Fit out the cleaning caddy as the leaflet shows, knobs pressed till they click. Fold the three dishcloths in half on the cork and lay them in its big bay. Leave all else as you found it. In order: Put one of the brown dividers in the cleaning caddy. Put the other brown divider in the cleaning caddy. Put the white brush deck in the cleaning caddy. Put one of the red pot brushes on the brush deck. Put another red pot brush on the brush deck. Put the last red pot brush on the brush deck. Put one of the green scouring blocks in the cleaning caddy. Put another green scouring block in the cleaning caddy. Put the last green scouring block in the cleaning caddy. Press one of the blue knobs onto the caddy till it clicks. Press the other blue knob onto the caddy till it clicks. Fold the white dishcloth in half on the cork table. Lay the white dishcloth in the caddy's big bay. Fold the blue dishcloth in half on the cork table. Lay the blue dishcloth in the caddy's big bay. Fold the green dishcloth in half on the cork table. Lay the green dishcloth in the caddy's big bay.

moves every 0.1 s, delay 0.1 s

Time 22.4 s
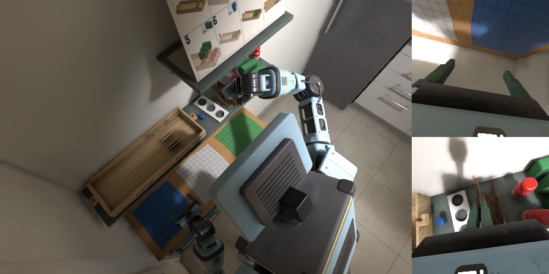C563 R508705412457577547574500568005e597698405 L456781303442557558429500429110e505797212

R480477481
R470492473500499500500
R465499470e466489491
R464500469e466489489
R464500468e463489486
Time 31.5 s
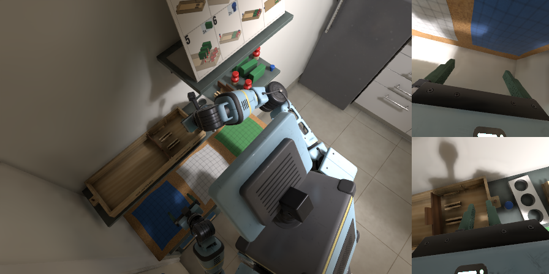C563 R476703377455577546572500570026e562690393 L456781303442557558429500430110e505796212

R538500533
R538500533e542505518
R538500533
R538500533
R538501533500501499500
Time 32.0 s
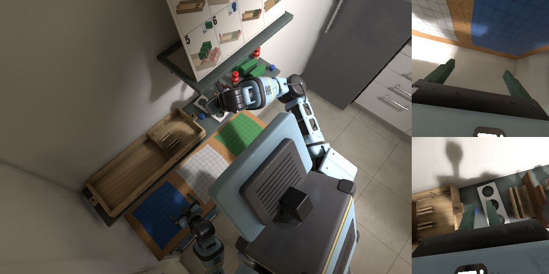C563 R496703395455576546572501569026e585695403 L456781303442557558429500430110e505797212

R538500533
R538500533500501500500
R537501532
R529506526
R517513517
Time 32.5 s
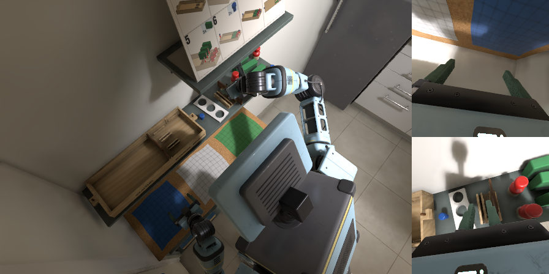C563 R516704413456576547573501568026e605702406 L456781303442557558429500430110e505796212

R505515510
R499513506
R496512505
R495512505e502501500
R495512505
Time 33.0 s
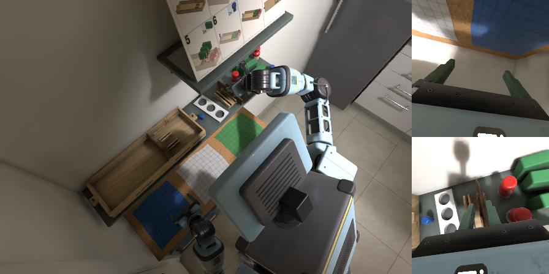C563 R518711418456577547573500568026e609705406 L456781303442557558429500429110e505796212

R496511504
R497507502
R499503501
hold
hold
